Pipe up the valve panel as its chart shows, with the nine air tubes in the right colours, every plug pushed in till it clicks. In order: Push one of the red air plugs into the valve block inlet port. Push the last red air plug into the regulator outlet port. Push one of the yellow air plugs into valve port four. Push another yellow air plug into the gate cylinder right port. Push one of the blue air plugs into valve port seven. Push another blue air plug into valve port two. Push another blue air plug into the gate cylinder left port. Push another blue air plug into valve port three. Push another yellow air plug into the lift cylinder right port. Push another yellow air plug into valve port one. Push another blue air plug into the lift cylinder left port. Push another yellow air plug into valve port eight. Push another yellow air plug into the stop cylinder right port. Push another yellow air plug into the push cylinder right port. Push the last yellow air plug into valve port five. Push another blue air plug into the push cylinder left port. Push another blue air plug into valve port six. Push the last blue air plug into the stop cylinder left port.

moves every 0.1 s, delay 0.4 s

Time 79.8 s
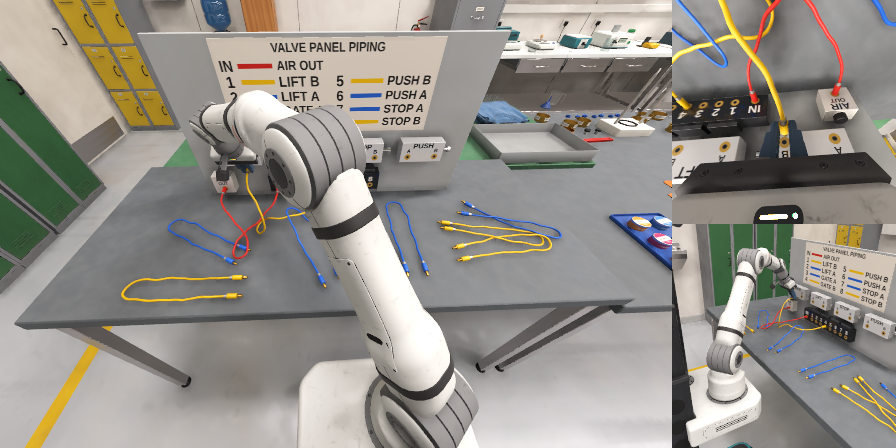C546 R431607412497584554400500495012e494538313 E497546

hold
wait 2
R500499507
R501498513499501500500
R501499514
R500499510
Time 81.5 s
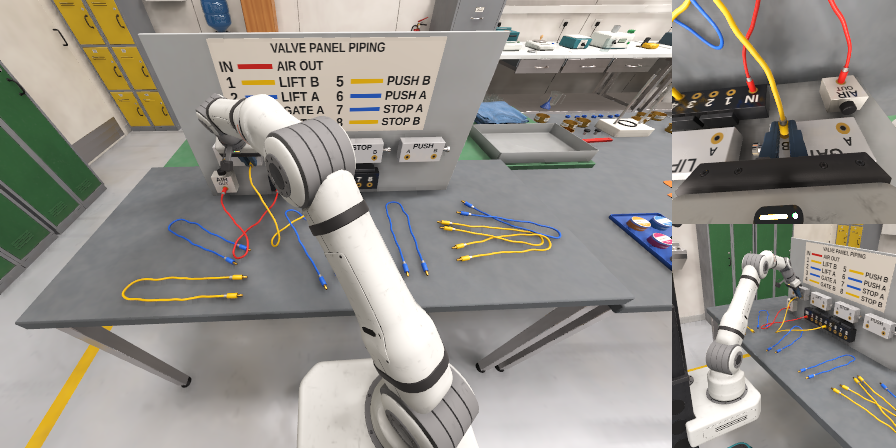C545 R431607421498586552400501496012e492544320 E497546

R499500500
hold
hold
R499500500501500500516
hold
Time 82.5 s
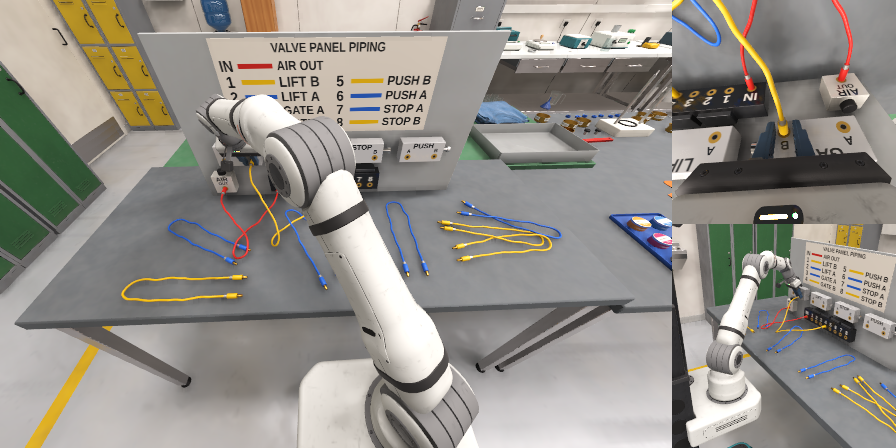C546 R431607421498585553400500496028e492544319 E497546

R508478467500475500500
R512486463500472500500
R515490462500471500500
R515494463500472500500
R515498464499472500500
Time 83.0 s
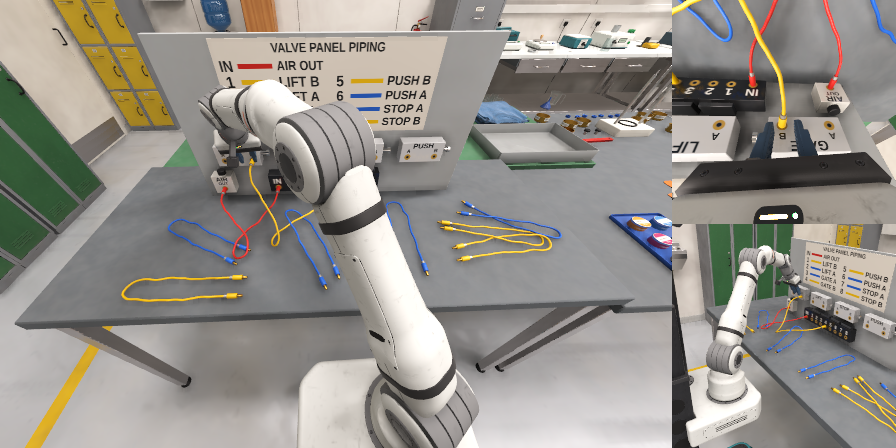C546 R432600414487585552403501475028e497537314 E497546

R516500465499471500500
R516501466500471500500
R516503467500471500500
R516505467500471499500
R517506468500471499500
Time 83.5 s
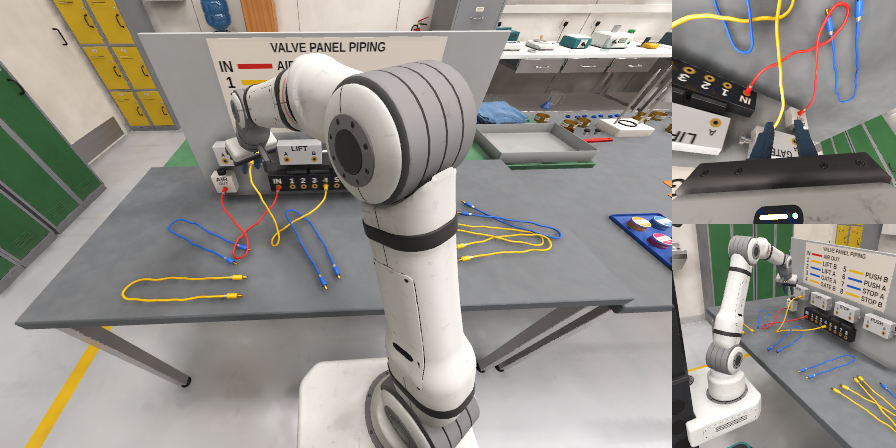C546 R440596395463584539429501430028e513525299 E497546

R518507469499471499500
R518509470499471500500
R518510470500471500500
R519510470500471499500
R520511471500471499500
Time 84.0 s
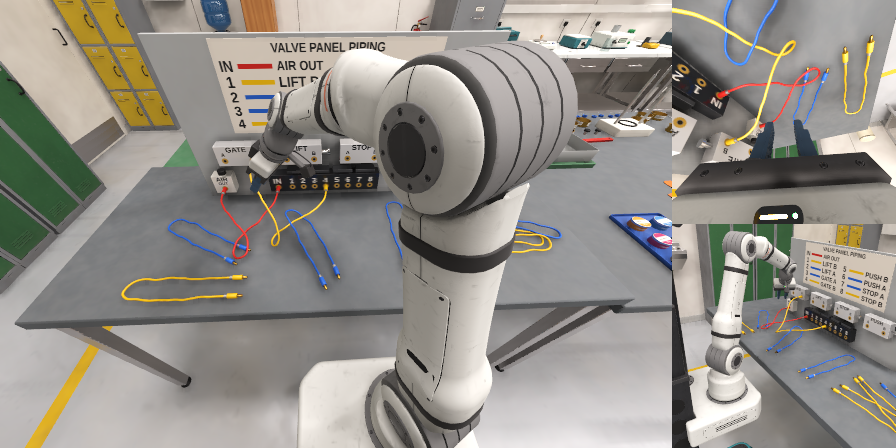C546 R449598377449584516473502404028e522520291 E497546

R521513472499471500500
R521513472499471500500
R522514473500472499500
R523514474500472499500
R525516474500471499500
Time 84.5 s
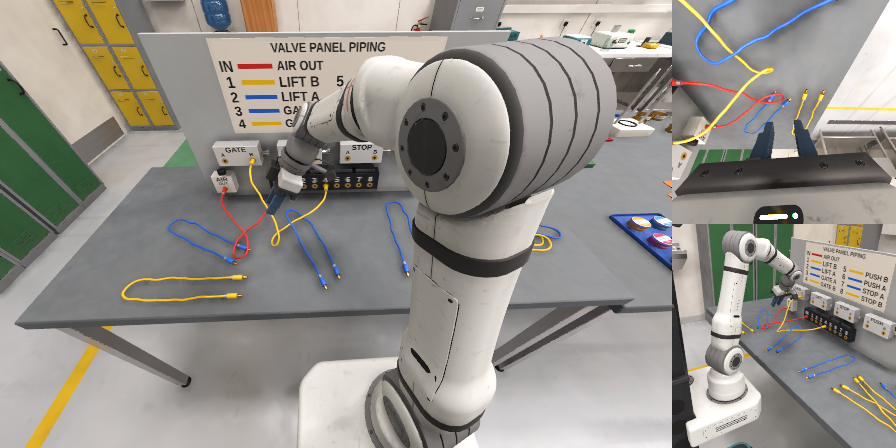C546 R459604362448585488525502403028e526519289 E497546

R525517475500471499500
R525519477500471500500
R526522479500472500500
R526527484500472499500
R523532490500471499500
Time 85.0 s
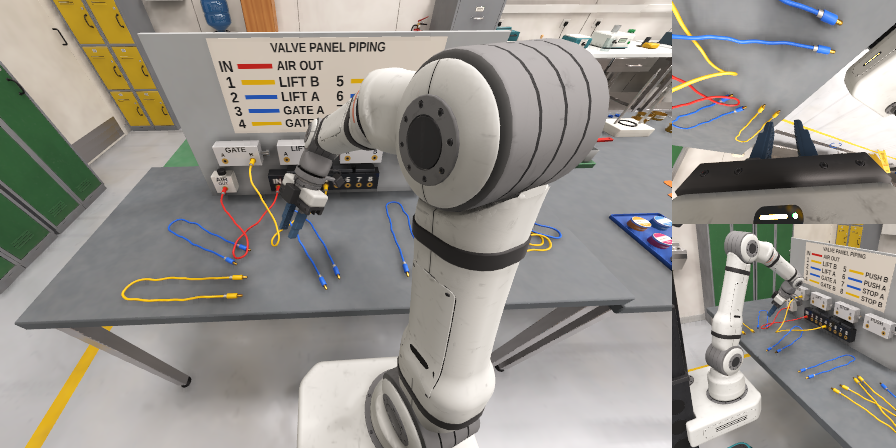C546 R472611348462585464570501429028e526520291 E497546

R520537496500472499500
R517539502500473499500
R513536505500476499500
R508530506500481500500
R505520504500488500500
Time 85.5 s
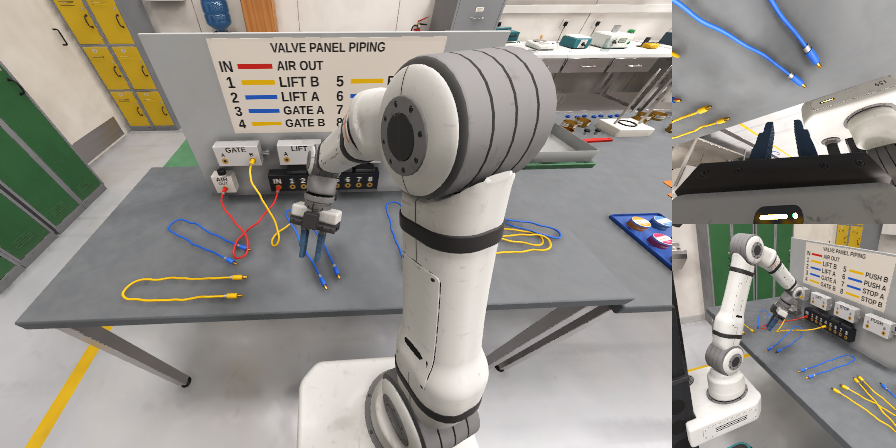C546 R485626339485585450597501474028e524522297 E497546

R503509502
hold
hold
hold
hold
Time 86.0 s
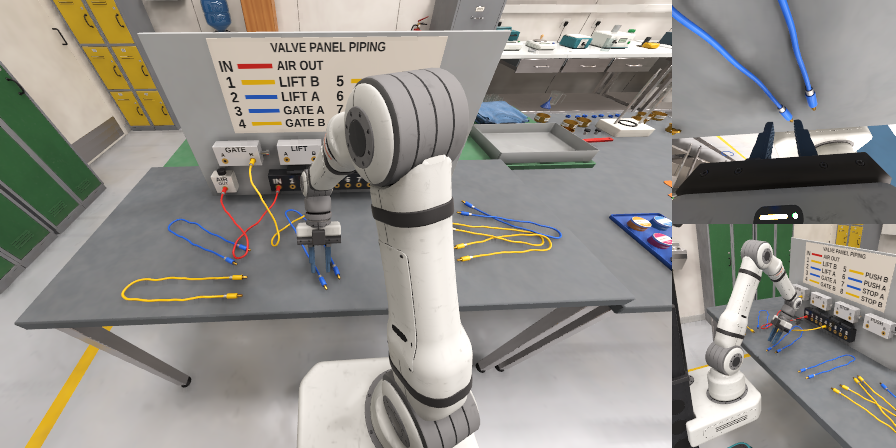C546 R490641341504585447600501508028e517528309 E497546

R500504495500503500515
R501509491500505499500
R501513492500505499500
R501514495
R500512498
R500509499
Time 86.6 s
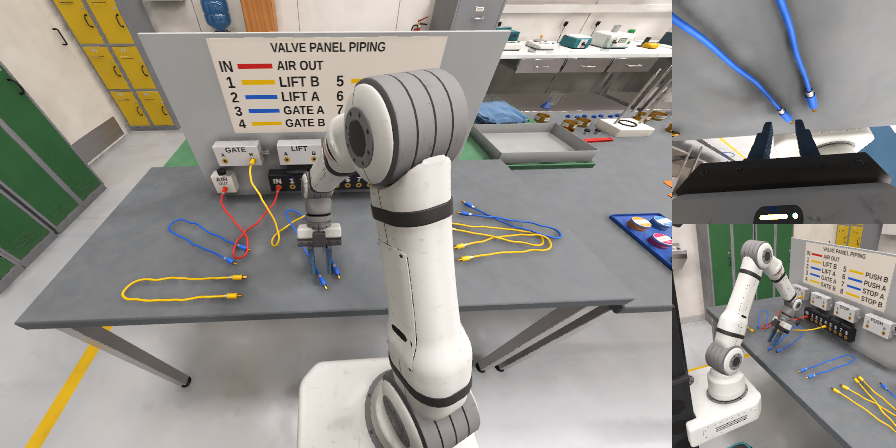C546 R490642341503585448600500506032e517528309 E497546

hold
hold
hold
hold
hold
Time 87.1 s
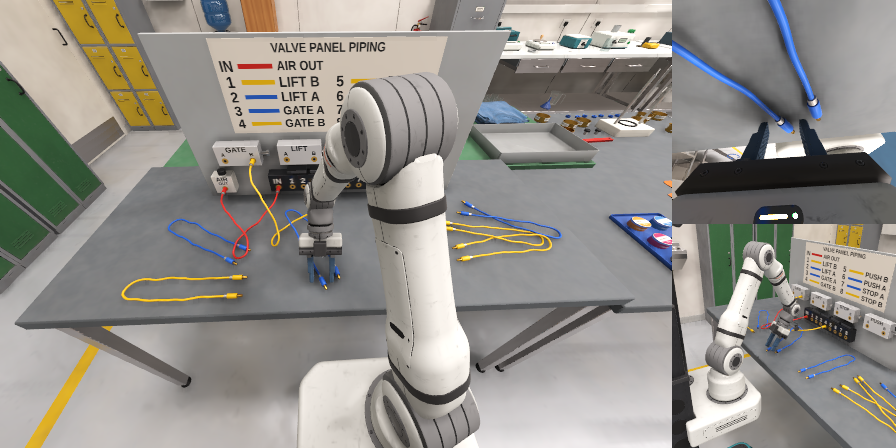C546 R490648338501585447600500502043e516529312 E497546

R500500500500501500460
R500500500500501500460
R500500500500500500460
hold
hold
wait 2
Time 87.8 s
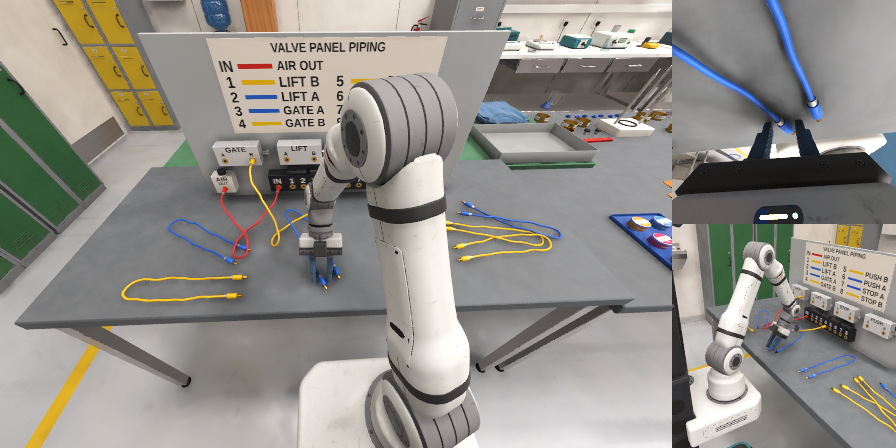C546 R490649338501585447600500501027e516529312 E497546

hold
R500493501500504500500
R500481502500512500500
R503470506501520500500
R506465511500525500500
R508466517500527500500
